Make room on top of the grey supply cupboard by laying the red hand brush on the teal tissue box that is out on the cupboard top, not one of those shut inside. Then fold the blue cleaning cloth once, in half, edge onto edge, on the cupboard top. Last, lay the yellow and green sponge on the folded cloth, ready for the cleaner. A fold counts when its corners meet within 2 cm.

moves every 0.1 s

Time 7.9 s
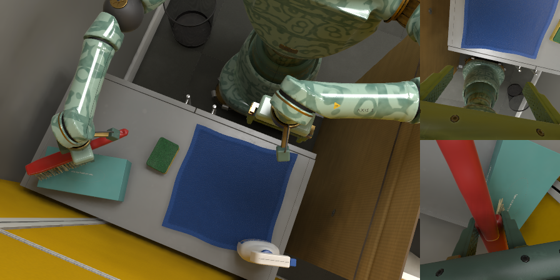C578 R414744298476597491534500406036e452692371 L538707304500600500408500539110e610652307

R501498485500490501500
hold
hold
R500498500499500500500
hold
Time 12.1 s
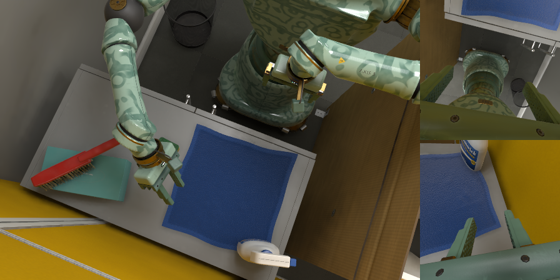C578 R479730269534575443457459420046e451696372 L549719332500600500408500539110e616649308

R533497486492511485496e502510498
R533496485492511486500
R533497485493511486500
R533497485493511486500
R532497486493511486500
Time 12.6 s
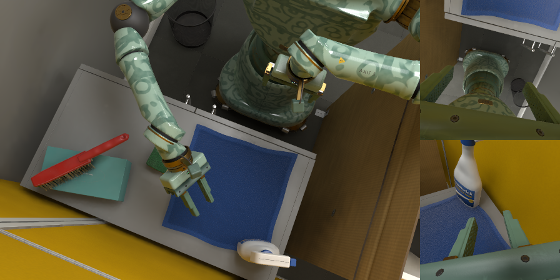C578 R497729259537555425430464439042e454701369 L550719332500600500408500539110e616650308

R532496486493511485500
R532496486493511485500
R533496486493511486500
R532496486493511486500
R531496486492511485500
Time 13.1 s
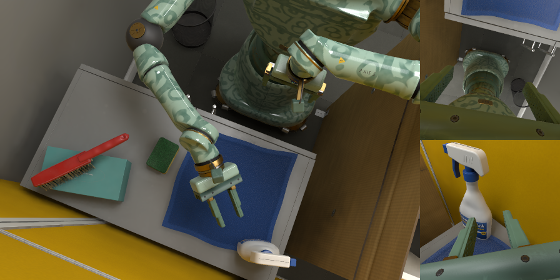C578 R514727251533535412412478458042e462712363 L550719332500600500408500539110e616650308

R530496486492512485500
R529496486493512486500
R528496487493511487500
R522497490494509489500
R515499493496507492500
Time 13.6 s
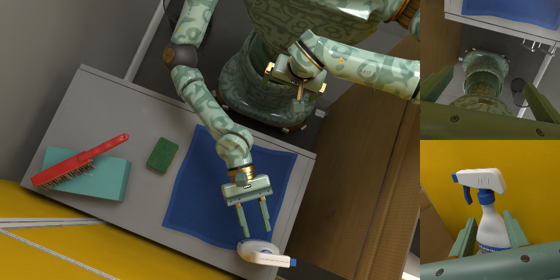C578 R529725244523517404403497477042e483732359 L550719332500600500408500539110e616650308

R507499497498504496500
R502499499499502499500
hold
hold
R502501495
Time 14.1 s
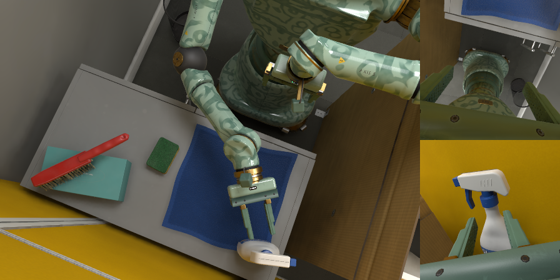C578 R530725243519514403402500480042e488735359 L550719332500600500408500539110e616650308

R503503487
R505504478
R507505472
R507505470
R507504473
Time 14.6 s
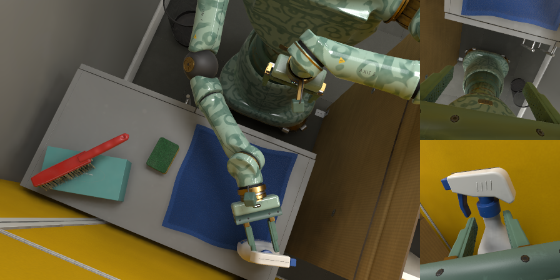C578 R533728231520514403402500480042e497727352 L550719332500600500408500539110e616649308

R505502479
R503501485
R502500492
hold
hold
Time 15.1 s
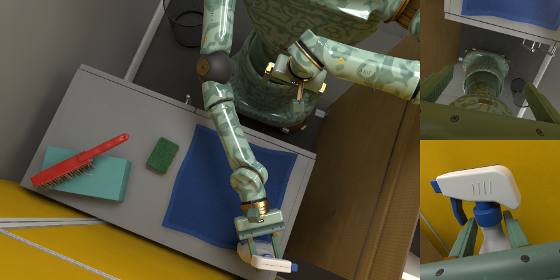C578 R534729224520514403402500480041e504720347 L550719332500600500408500539110e616650308

R500499501500500500494
hold
R500499500500500500494
hold
R500499501500500500494
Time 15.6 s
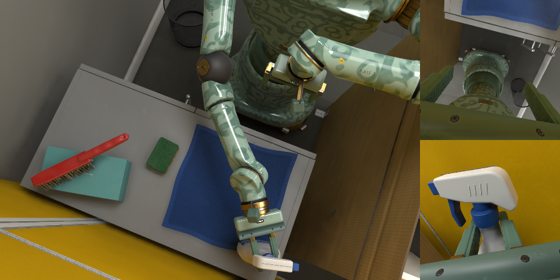C578 R534729224520514403402500480030e504720347 L550719332500600500408500539110e616650308

hold
hold
hold
R500490500
R499480501
R491468503499502500500
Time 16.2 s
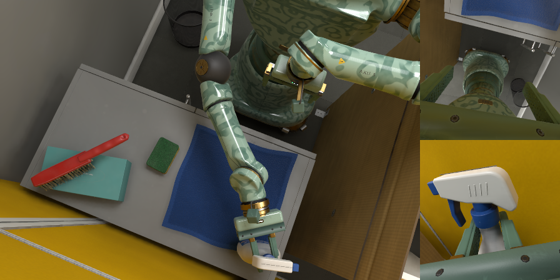C578 R534727224519515403402500480030e502719347 L550719331500600500408500539110e616650308

R480465507499506500500 L500499502
R463474512499511500500e477509508
R451488515499514500500e476518513
R444496516499516500500e479522515
R443497517499517500500e483521515
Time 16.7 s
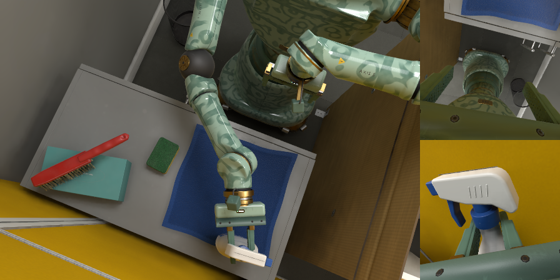C578 R514717230500515401400500500030e492725352 L549719331500600500408500539110e616650308

R444497517499517500500e485518514
R444497518499517500500e487515513
R443497518499517500500e488512512
R443497518499517500500e489510511
R443497518499517500500e490508510
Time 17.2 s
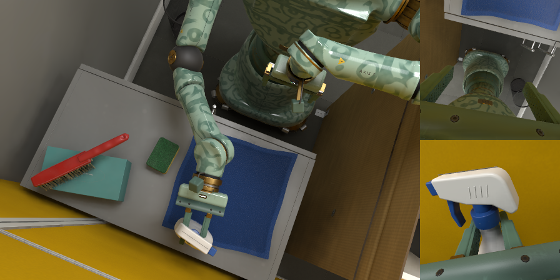C578 R485717239471515405404499529030e485732359 L549719331500600500408500539110e616650308

R444497518499517500500e491506509
R443497519499517500500e491504508
R445498519499517500500e492503507
R448501518499516500500e493503505
R456507516500514500500e495503505
